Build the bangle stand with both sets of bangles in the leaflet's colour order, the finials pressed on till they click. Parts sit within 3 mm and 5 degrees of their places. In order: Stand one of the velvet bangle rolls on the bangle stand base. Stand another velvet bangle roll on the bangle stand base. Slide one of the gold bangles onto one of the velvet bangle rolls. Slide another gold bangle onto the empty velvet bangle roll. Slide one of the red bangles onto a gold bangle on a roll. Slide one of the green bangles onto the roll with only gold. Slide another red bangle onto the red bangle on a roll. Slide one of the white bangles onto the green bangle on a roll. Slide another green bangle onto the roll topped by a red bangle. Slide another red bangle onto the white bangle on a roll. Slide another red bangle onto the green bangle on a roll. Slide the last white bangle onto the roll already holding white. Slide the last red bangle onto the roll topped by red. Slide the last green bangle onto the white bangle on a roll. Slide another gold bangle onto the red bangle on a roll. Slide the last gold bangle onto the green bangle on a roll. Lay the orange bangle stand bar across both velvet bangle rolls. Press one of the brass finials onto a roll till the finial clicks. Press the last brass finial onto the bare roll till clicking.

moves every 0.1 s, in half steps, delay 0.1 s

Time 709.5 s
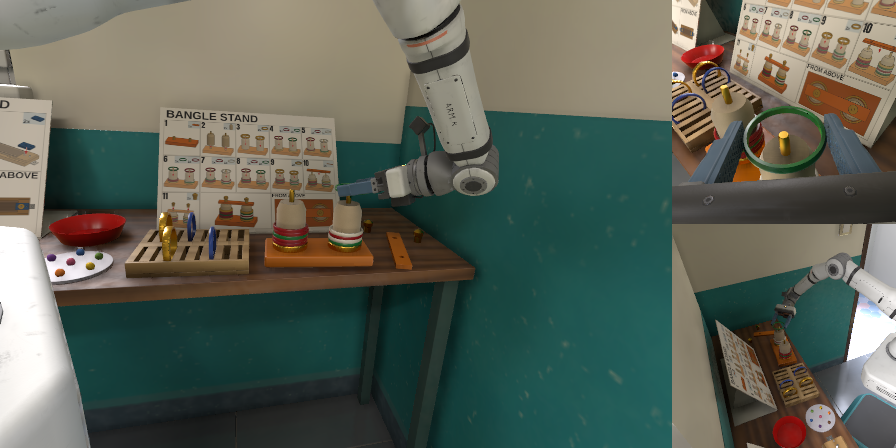C519 R508542422418530548550500586067e503463347

R494558501
R497560501
R500552500
R500538500
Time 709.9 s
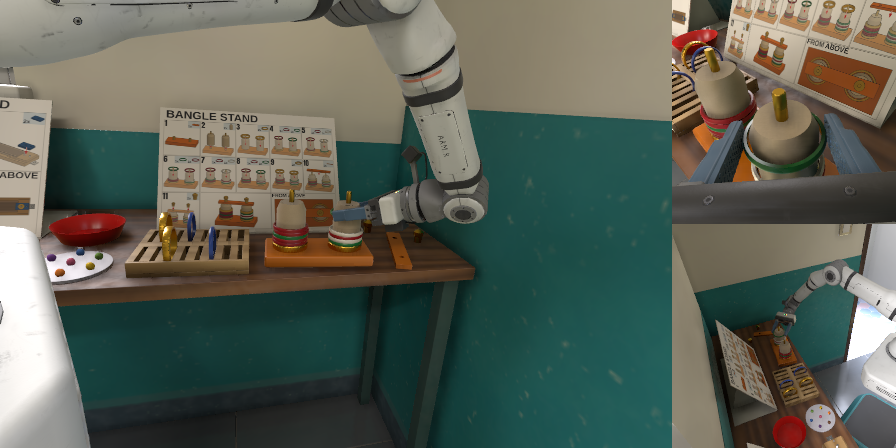C519 R507555422418531548551500586067e505471349

R498520499
R500506500
hold
hold
R500500500500500500510
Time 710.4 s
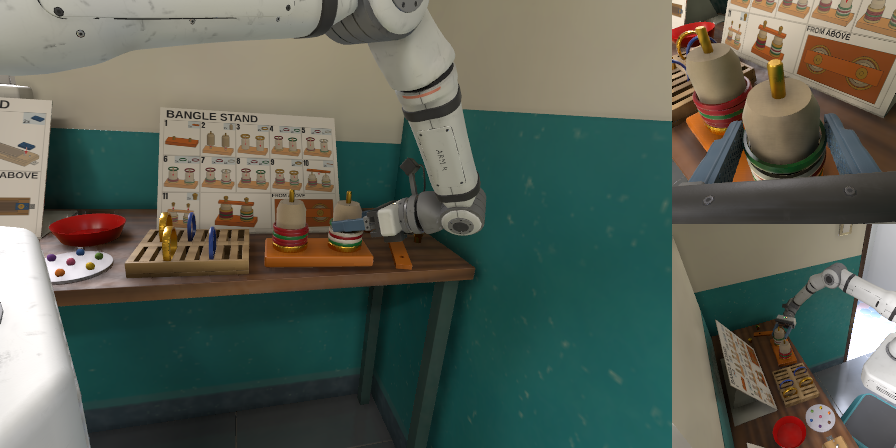C519 R507559422418531548551500586067e506475350

hold
hold
hold
R502496497
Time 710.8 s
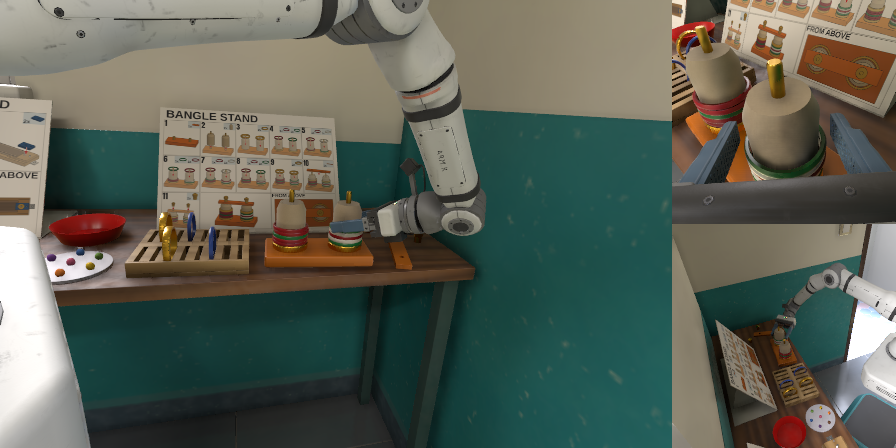C519 R507559422418531548551500586077e506475350

R517486489
R533470479
R539448470500496493500
R535430468498492484500
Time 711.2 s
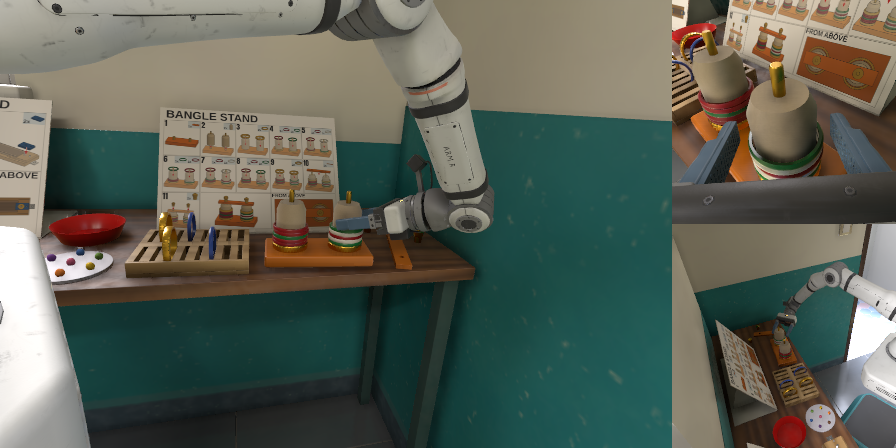C519 R511556420418531548551500586077e507473348

R510426473496490473500
R486436481493488467500
R465448484494486465500
R452460485494486465500
